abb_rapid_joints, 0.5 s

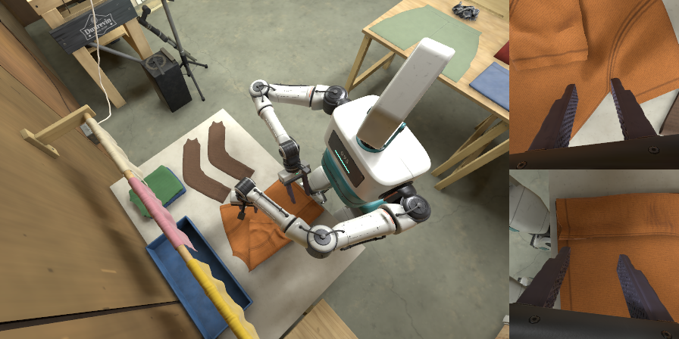R joints 79 43 -91 135 -99 60 -5, 277 -7 49, -6 50 -86, 99 12 0, 62. L joints 92 0 -98 65 95 -84 129, 506 -38 47, 0 1 -100, 90 -43 0, 45. Torso joints 281. Base. Camera 566 283 1152, -12 -40 -91, -93 37 -4
T_ROB_R: MoveAbsJ [78.6,42.5,-90.8,135.1,-99.3,59.9,-5.2], vmax, fine, tool0;
T_ROB_R: g_MoveTo 62.4;
T_ROB_L: MoveAbsJ [92.5,0.1,-98.0,65.3,95.3,-83.9,129.4], vmax, fine, tool0;
T_ROB_L: g_MoveTo 44.7;
Set_torso [281.1];
Set_base [0.0,0.0,0.0];

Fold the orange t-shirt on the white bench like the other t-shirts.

T_ROB_R: MoveAbsJ [79.9,43.8,-90.0,136.7,-99.7,62.9,4.4], vmax, fine, tool0;
T_ROB_R: g_MoveTo 55.4;
T_ROB_L: MoveAbsJ [92.3,2.9,-97.5,68.6,94.5,-84.0,120.1], vmax, fine, tool0;
T_ROB_L: g_MoveTo 41.7;
